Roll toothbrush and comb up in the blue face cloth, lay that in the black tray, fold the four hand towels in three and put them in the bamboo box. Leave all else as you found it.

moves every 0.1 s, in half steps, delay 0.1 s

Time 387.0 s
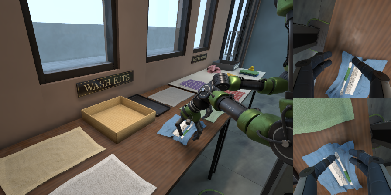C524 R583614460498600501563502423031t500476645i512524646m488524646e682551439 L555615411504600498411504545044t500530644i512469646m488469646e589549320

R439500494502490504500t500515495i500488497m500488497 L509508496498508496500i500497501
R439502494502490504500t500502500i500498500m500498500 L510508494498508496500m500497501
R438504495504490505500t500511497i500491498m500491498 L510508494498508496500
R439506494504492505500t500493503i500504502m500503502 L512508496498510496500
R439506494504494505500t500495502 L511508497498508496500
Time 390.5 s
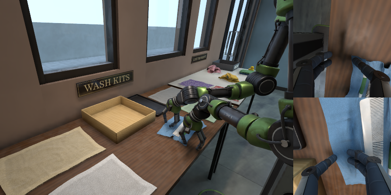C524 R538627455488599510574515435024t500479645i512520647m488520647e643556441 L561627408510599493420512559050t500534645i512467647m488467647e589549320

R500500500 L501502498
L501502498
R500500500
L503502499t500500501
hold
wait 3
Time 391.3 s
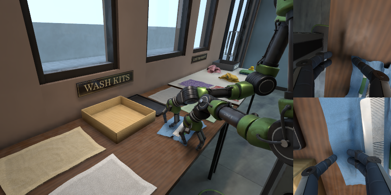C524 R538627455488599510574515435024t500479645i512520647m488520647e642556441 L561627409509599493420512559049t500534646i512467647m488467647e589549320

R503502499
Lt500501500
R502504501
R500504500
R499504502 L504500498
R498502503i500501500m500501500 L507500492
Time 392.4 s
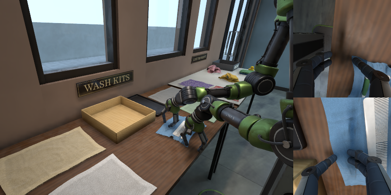C524 R537628456488599509575515435024t500479645i512520646m488520646e641556441 L563627406509599493420512559050t500535646i512467647m488467647e588548318

R493498508 L512500491
R494498506 L513500489
R494498506 L512502488
R492500505 L512502488
R492500505 L512502491
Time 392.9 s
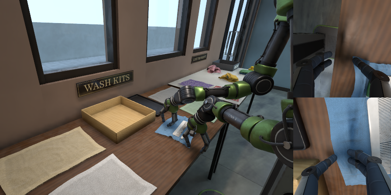C524 R535627458488599509574515435025t500479645i512520646m488521646e639556441 L565627404509599493420512559050t500535646i512467647m488467647e587547315

R494502506 L513502489t500499500
R493500508 L513502489
R493500508m500499500 L513502489
R493500508 L512500488
R494498506 L512500488
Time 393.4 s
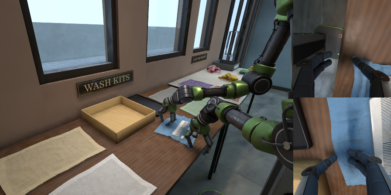C524 R533628459488599509575515435024t500479645i512520646m488521646e637555441 L568627402509599493420512559050t500534646i512467647m488467647e585546313

R494498506 L513500489
R494500506 L513500489
R493500508 L513500489
L511500490
R498498503
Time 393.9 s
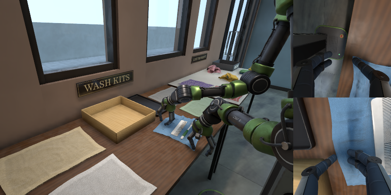C524 R532627461488599509574515435024t500479645i512521646m488520646e636555441 L570627400509599493420512559050t500534646i512467647m488467647e583545311

hold
hold
hold
R501488498 L502492501
R503476499 L502484501
R504466500 L502474501
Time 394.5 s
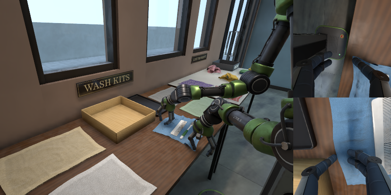C524 R531626461488599509574515435024t500479645i512521647m488520646e635555441 L570626399510599493420512559049t500534646i512467647m488467647e582545310

R509462505 L502470504
R514460511498508499500 L502470508
R522462518498516499500 L499472513
R531470526497528498500 L497478521502500501500
R542478532497536498500 L495484527502498504500
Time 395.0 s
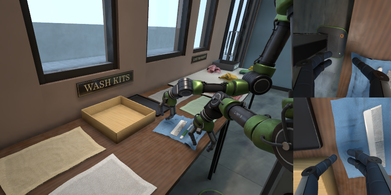C524 R534618463489599509571515431024t500479645i512521647m488520646e638556442 L570620401510599493420512559049t500534646i512467647m488467647e583545310

R549486539494542499500 L494490534
R552490542494544499500 L493492535502498504500
R553492543494544499500 L492494537502498504500
R553492543495544497500 L493494535502498504500
R556492543495544497500 L492494537502498504500
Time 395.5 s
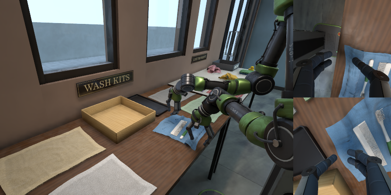C524 R544616472492599508546510412024t500479645i512521647m488520646e642556442 L568618408507600495419509558049t500534646i512467647m488467647e583547315

R555492544495546497500 L493494535502498504500
R553492543495544497500 L492494537504498505500
R553492543495544497500 L493494535
R555492544495544497500 L493494535502498504500
R555492544495544497500 L493494535502498504500
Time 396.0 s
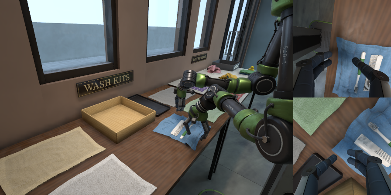C524 R557614482497600505510505401024t500479645i512521647m488520646e645556442 L566617417504600497418505557049t500534646i512467647m488467647e582551323

R554492542495544497500 L493494535504498505500
R553492541495544497500 L493494535
R547492538495542497500 L495494532502498504500
R544492536497538498500 L494494529502498504500
R536494529497530498500 L497496524
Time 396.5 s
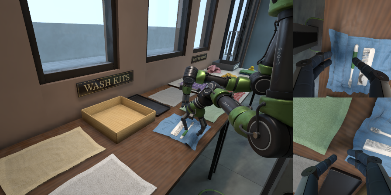C524 R568613491499600501478501403024t500479645i512521647m488520646e645556443 L564616425502600499417502556049t500534646i512467647m488467647e582553330

R531496523498522499500 L498496520
R521496512498514499500 L498498511501500503500
hold
R504498500
hold
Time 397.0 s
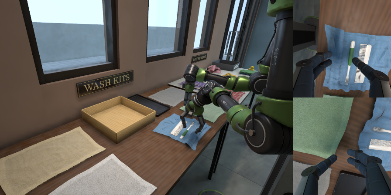C524 R572612494500600500467500406024t500479645i512521647m488520646e646556443 L563616428500600499417500556049t500534646i512467647m488467647e582553332

hold
Lt500503501i500497501m500498501
Lt500512503i500488503m500488503
Lt500525503i500473503m500478502
Lt500533500i500469500m500466499
Lt500530497i500470497m500469497
hold
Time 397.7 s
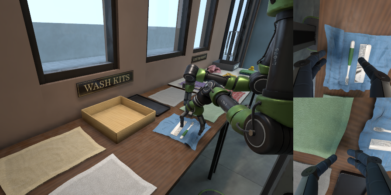C524 R572612494500600500467500405024t500479645i512521647m488520646e645556443 L563616428500600500417500556093t500556649i512445650m488447650e582553332

Lt500509498
hold
hold
L502500501t500491500i500508500m500508500
L502500504t500488500i500512500m500512500
L501502505m500511500
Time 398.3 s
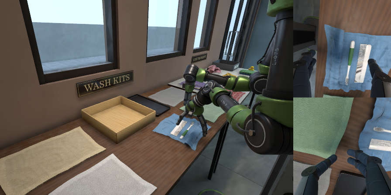C524 R572612494500600500467500405024t500479645i512521647m488520646e645556443 L563616428500600500417500556122t500570646i512431647m488431647e582553332

L500502507t500490499i500510499m500510499
L500502507t500490499i500510499m500511499
L500504507502500501500t500489500i500511500m500511500
L499504509t500488500i500512500m500512500
L501504510t500488498i500513497m500513496
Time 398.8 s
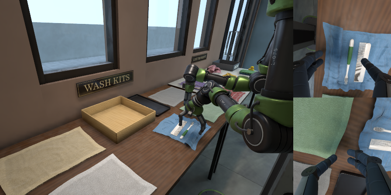C524 R572612495500600500467500405024t500479645i512521647m488520646e645556443 L563616430500600500417500556092t500555645i512446646m488447646e582554334

L501504510t500488494i500512493m500512493
L501504510t500488488i500513487m500513486
L500502512502500501500t500488486i500512487m500512487
L500502512t500489489i500511490m500511491
L501504510t500489494i500510495m500510496
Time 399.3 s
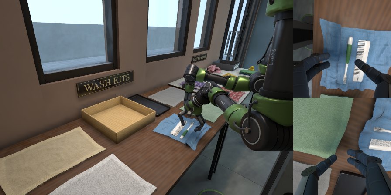C524 R572612494500600500467500405024t500479645i512521647m488520646e646556443 L563618432500600500417500556052t500536635i512467635m488467634e582554336

L499504509t500490498i500509499m500506499
L499504509501502503500t500494500i500505500m500505500
L499504509t500498500i500501500m500501500
L501504510t500495498i500503499m500505499
L501504510t500498500i500502500m500502500
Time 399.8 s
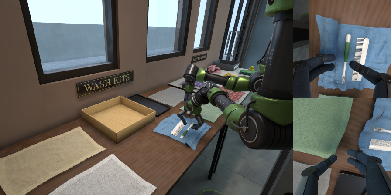C524 R572612494500600500467500405024t500479645i512521647m488520646e646556443 L563619435499600501418498557030t500524630i512477631m488476631e581555338

L499504509t500495498i500504499m500504499
L500506507502500501500t500500501i500501500m500501500
L500508507
L500508507t500502501m500499500
L500508507
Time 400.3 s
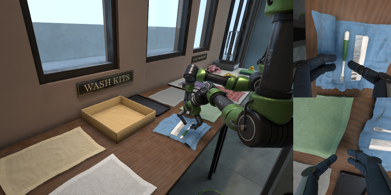C524 R572612494500600500467500405024t500479645i512521647m488520646e646556443 L562620437498600501418498557024t500521629i512480630m488480630e581555340

L500508507
L500508504i500499500
L500510504
L500510504
L500510504
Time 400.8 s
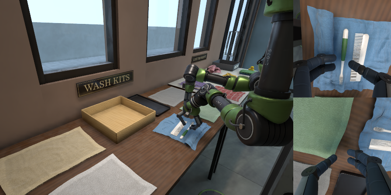C524 R572612494500600500467500405024t500479645i512521647m488520646e646556443 L562622438498600502418497557026t500522630i512479630m488479630e581555342

L500508504
L500508504
L501508505
L501506505
L501506503
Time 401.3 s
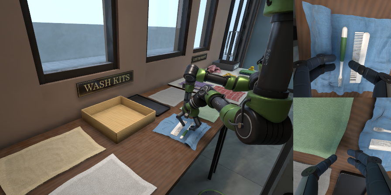C524 R572612494500600500467500405024t500479645i512521647m488520646e646556443 L562624440498600502418497557026t500522630i512479630m488479630e581556343

L501504503
L500504500
hold
hold
hold
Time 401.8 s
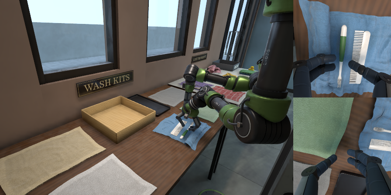C524 R572612494500600500467500405024t500479645i512521647m488520646e646556443 L562625440498600502418497557026t500522630i512479630m488479630e581556344

hold
L501502498
L501504498
L501510498
L502514501
L502518501
L501518498
